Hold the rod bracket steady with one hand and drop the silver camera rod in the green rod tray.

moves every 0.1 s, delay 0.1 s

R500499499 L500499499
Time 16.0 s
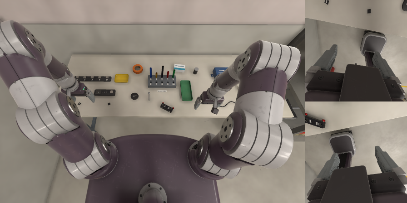C562 R571680334500600499600500500094e560560303 L406670341500600500600500499094e425554308

R500502499 L500501499
R500508499e500509500 L501508499e500508500
R501515499e500516499 L501516499e501517500
R501521499e500521500 L500521499e500522500
R500526499e501525503 L500525499e498524502
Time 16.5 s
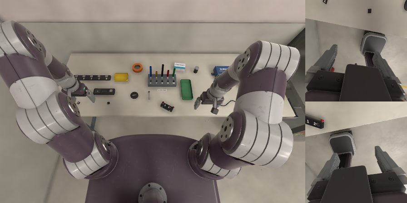C562 R571680334500600499600500500094e561561304 L406670341500600500600500499094e425554309

R500525499e501524503 L500525499e499524502
R500521500e500522500 L500521499e500522500
R500520499e500521499 L500519499e501521499
R501521499e500522500 L501520499e500521500
R501520499e500521500 L501520499e500521501
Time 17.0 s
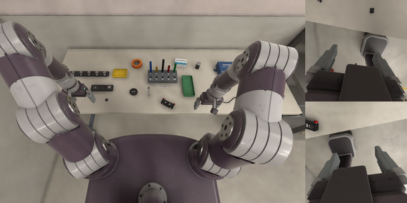C562 R571681334500600499600500500094e561560304 L406671341500600500600500499094e424553309

R500517499e499518499 L500517499e501519499
R500511499e499513496 L500510499e502514496
hold
hold
L500500499
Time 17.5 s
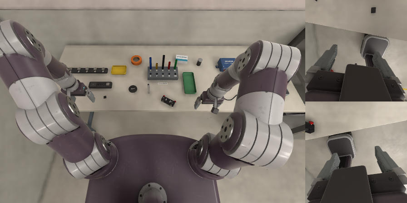C562 R571679334500600499600500500094e560560303 L406669341500600500600500499094e425553308

hold
hold
R494503505503497501462 L510501503502503499460
R487506512506493503500 L520502508505506497460
R485509517508490505500 L526502511507507496460
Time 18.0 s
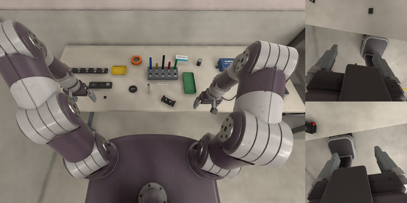C562 R569681336499600502600501503076e560561304 L409670342501600502600499496076e426554308

R485510520509488505500 L530502511507509496483
R486510521510487505500 L530502511508510495500
R486509521511486506500 L530502512509510495500
R486508521512486506500 L530501512509511495500
R486507519511487506500 L529500511509511494500
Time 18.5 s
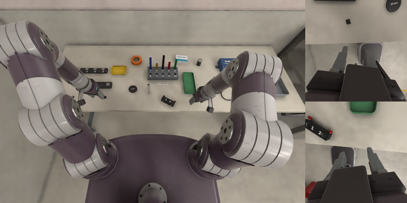C562 R560687348485597518595509530056e559571304 L426672350511598517597493476044e432555309

R486506519511487506500 L529500511509511494500
R485506519511487506500e501519499 L528500511509511494500e505505498
R484505517511487506500 L527499511509511494500
R482504516511487506500 L527500511509510494500
R480502513511486506500 L527499510509510494500
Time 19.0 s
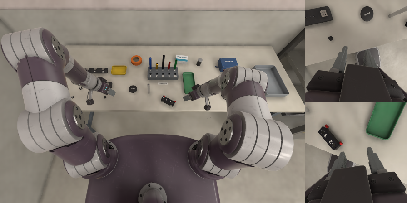C562 R551691358468590530583511554056e558582302 L442672356526592528589489456044e437558308

R478500510511486506500e501510507 L527499509509511494500
R476498506511487506500 L527499510510511494500
R474496501510487506500 L527500511510511494500
R474493494510487506500e498502499 L526500509509511495500
R475492489510487506500 L526500508509510495500
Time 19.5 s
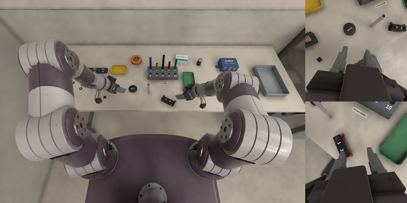C562 R538689360451579536566507575056e557585303 L456672362541584536577490437044e440564307

R478494488509488505500e499500499 L525500509508509495500
R480497488508490505500 L524500508507509495500
R483502490506492504500e500505505 L522501507507508496500
R487506494505493503500 L517501506506507496500
R493505496e502505507 L510500503
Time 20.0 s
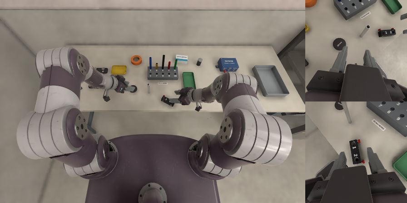C562 R529689356439571536552501585056e557586303 L468673366552576539566493425044e443569309

hold
L500499499501500500500
Re500500501 Le501504495
hold
hold
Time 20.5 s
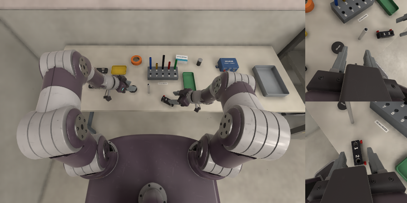C562 R527689355438570536550500586056e557586305 L469673367554575539564493424044e444571309

L500499499
hold
hold
L500499498
hold
hold
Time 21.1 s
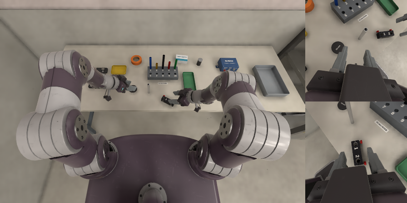C562 R527689355438570536550500586056e557586305 L469673367554575539564493424044e444571308

hold
R494511502 L507501502502503499500
R488522504e496517518 L515502505504505497500e502505504
R487526505 L520504507505506496500
R488524505 L521506507506507497500
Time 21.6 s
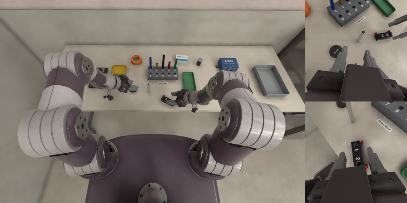C562 R524696357438570536550500587056e556590309 L474674369558572539560495420044e445573310

R490520503 L519507506506507497500
R493514501 L516508504505506497500
R496507500 L513509503504505497500
L510509503504504498500
L505505502
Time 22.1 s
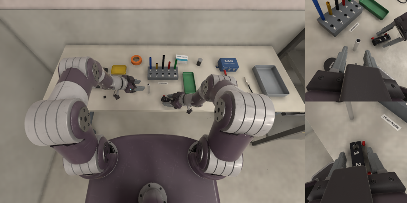C562 R520704358438570536550500586056e553599313 L483679372566565538550499414044e447581314

L501501500501500499500
R500499499500499500500
hold
hold
hold
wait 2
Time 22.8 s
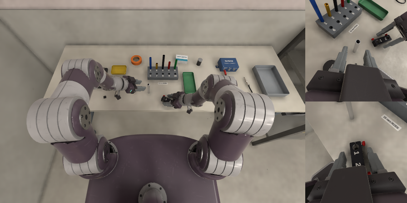C562 R520704358438570536550500587056e553599313 L484680372567564538550500413044e447584315

R500499498
Re501498503
hold
R500499500
hold
R500499499500500500460 L503503500
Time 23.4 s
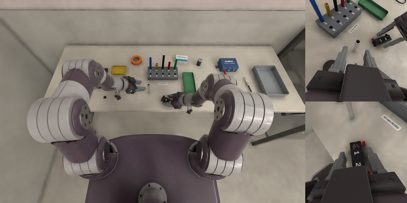C562 R520705358438570536550500587056e554599314 L484681372567564538550500413044e447584315

R500499499500500500460 L508510502
R500499499500500500460 L511515504
R500499499500500500490 L513518505
R500499499501501500490 L513516505
R500499499501501500490 L511511503
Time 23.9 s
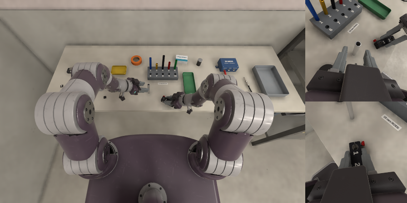C562 R520705358438569536550500587029e553599313 L490689375567564538549500413044e451592318

R500499499500500500500 L507507502
hold
hold
L500499499
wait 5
L499498499
hold
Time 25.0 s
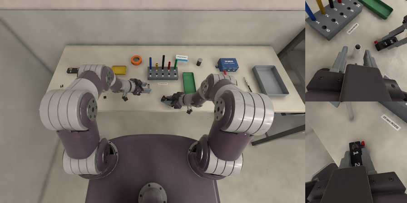C562 R520705358438570536550500587029e554599313 L492691376567564538550500413044e452594319

hold
hold
L500499499500500500460
L500499499500500500460
L500499499500500500461
hold
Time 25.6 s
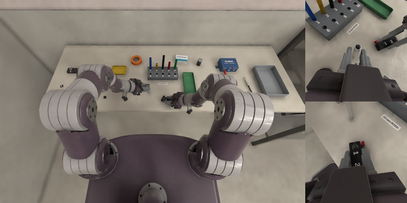C562 R520705358438570536550500587029e554599313 L491691376567564538550500413014e452594319

hold
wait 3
L503489500501502502500
L507479501503504503500
L512478501506508506500
L517482502508511508500
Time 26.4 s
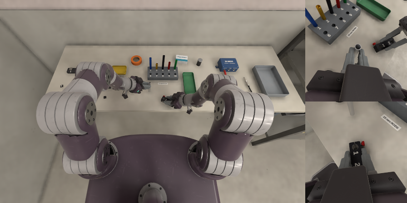C562 R520705358438570536550500587029e554599313 L495684376566566537544507410014e454588317

L519486503508512509500
L520488504508513509500
L520491503508513509500
L519493503509513509500
L518494504509513509500
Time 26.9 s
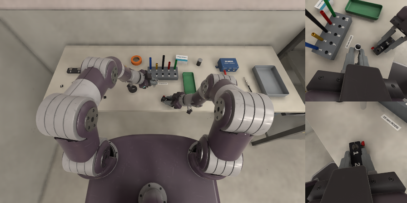C562 R520705358438570536550500587029e553599313 L505679378562572532518527405014e461584316

L519495504509513509500
R499499499 L519496503509512509500
L517498503509512510500
L517498504509513510500
L517498504509513509500
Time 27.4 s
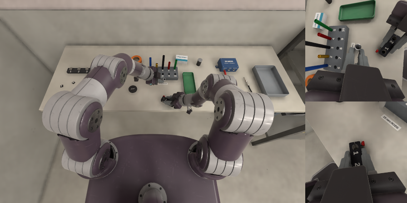C562 R520705358438570536550500587029e553599313 L516677381556577530488544411014e468583317

L517498503509512509500
L516499503509512509500
L516499504509512509500
L517500504509513509500
L516501504509513509500
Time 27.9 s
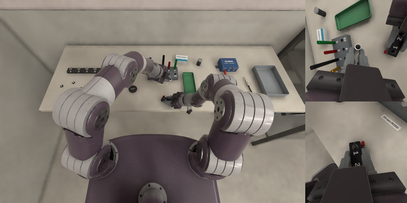C562 R520705358438570536550500587029e553599313 L525678384549582531459553425014e476584319

L516501504509512509500
L516500504509512509500
L516501504509513509500
L516501505509513509500
L517501505509512509500
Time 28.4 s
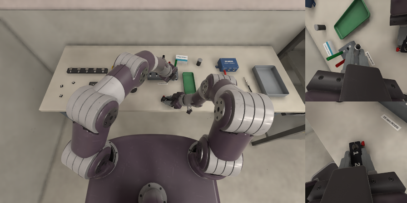C562 R520705358438570536550500587029e553599313 L535679387542584534434554448014e484586321

L517502505509512509500
L516503504509513509500
L516503505510513509500
L517503505510512509500
L517504505509512509500
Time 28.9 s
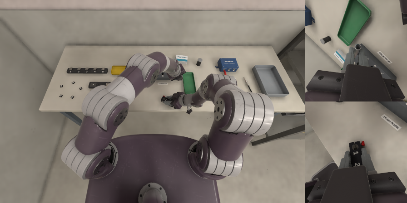C562 R520705358438570536550500587029e553599313 L543681389536585538416547473014e491588322

L517505506509512509500
L517506506509513509500
L517506506509513509500
L518508506509512509500
L517509506509512508500
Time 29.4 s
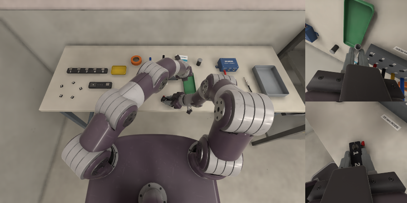C562 R520705358438570536550500587029e553599313 L554685394529584545405531504014e500600322

L515510505508511507500
L512511504507509507500
L508512503506508505500
L505510501505506504500
L501506500503503502500
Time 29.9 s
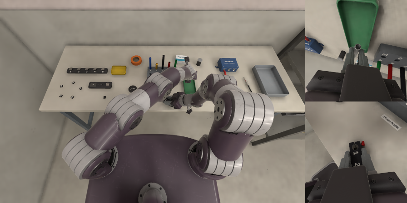C562 R520705358438570536550500587029e553599313 L561692396527582550404518523014e504612321

hold
hold
hold
hold
L500507499
L501515499
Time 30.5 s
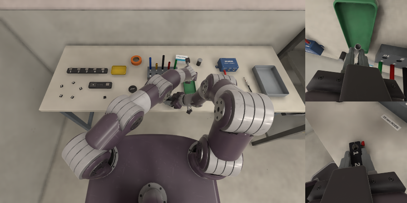C562 R520705358438570536550500587029e553599313 L561693396528582551404518524014e504615321

L501517499500500500500
L500515499
L500513498
L499509498
L499504499
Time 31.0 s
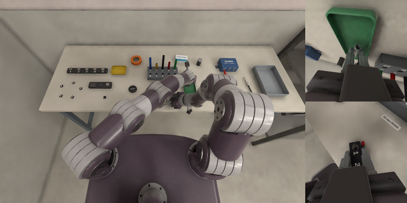C562 R520705358438570536550500587029e553599313 L562701396527582550404517523014e504624321

hold
hold
hold
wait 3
L498499498
hold
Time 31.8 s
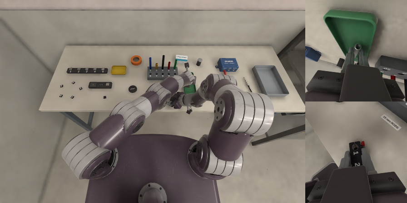C562 R520705358438570536550500587029e553599313 L562703396527582551404517524014e503626321

hold
L498499499500500500514
hold
hold
hold
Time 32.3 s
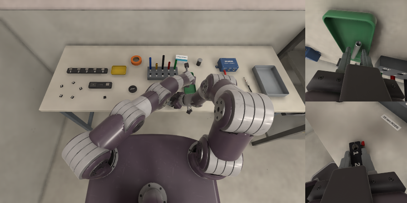C562 R520705358438570536550500587029e553599313 L562703396527582551404517524028e503625321

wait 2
R499499499500500500527 L499488498
L498477497
L497469496
R500497499 L497466495
R502487497 L496464493
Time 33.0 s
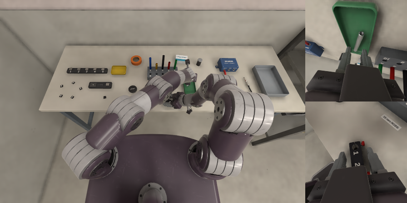C562 R520704358438570536550500587056e553599313 L561691395528581551404518524028e504611321

R505476495 L495465492
R507468495 L496469492
R506464495 L496473493
R505465496 L497477495
R505469496 L497482496
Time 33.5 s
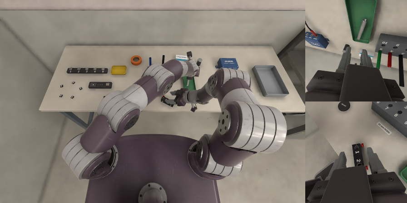C562 R524688356438570536550500586056e555584307 L559675392528581551404518524028e502594319

R504474497 L498489497
R503478497
R501487498
hold
hold
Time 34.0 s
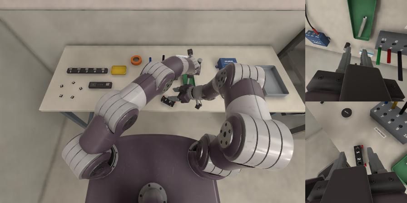C562 R526679355438570536550500586056e555577304 L559673392527582551404517524028e502592318

hold
hold
R498499499
hold
hold
hold
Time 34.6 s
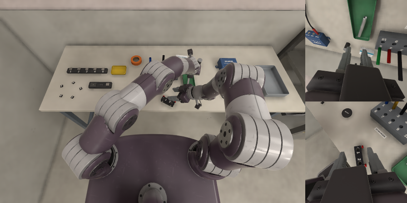C562 R525679355438570536550500587056e555577304 L559673392527582551404517524028e502592318

hold
hold
hold
hold
hold
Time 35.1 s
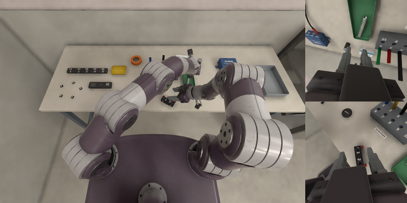C562 R525679355438570536550500587056e555577304 L559673392527582551404517524028e502592318

hold
hold
hold
hold
hold
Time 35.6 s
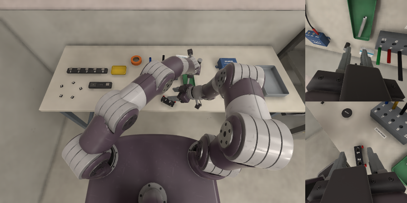C562 R525679355438570536550500587056e555577304 L559673392527582551404517524028e502592318

done
